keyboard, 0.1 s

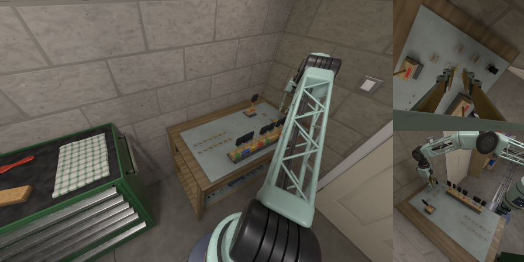R 716 718 993, -4 100 1, 79 4 -61, 28. Base. Camera 860, 0 70 72, 100 0 0

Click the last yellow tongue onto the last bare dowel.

> f11 k1 e4
